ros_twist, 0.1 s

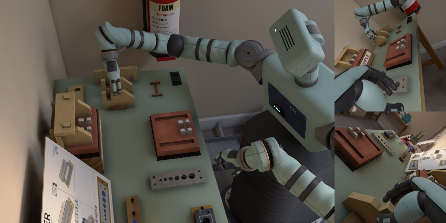R 583 -414 934, 0 0 -100, 33 94 -1, 22, tips 13 23 105, 20 56 106, 5 58 105. L 441 99 973, 0 0 -100, -36 93 0, 23, tips 12 -21 104, 20 -57 105, 6 -58 105. Base. Camera 920 587 1931, -33 -60 -73, -88 48 1

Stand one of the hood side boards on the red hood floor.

right_twist: {linear: {x: 0.002, y: -0.002, z: -0.069}, angular: {x: 0.00, y: 0.00, z: 0.00}}
right_gripper: {position: 0.012}
right_thumb: {thumb_x: 0.000, thumb_y: 0.016, thumb_z: 0.000}
right_index: {index_x: 0.000, index_y: -0.017, index_z: 0.000}
right_middle: {middle_x: 0.000, middle_y: -0.012, middle_z: 0.000}
left_twist: {linear: {x: 0.000, y: 0.000, z: 0.000}, angular: {x: 0.00, y: 0.00, z: 0.00}}
left_gripper: {position: 0.023}
left_thumb: {thumb_x: 0.000, thumb_y: 0.000, thumb_z: 0.000}
left_index: {index_x: 0.000, index_y: 0.000, index_z: 0.000}
left_middle: {middle_x: 0.000, middle_y: 0.000, middle_z: 0.000}
cmd_vel: {linear: {x: 0.000, y: 0.000}, angular: {z: 0.00}}
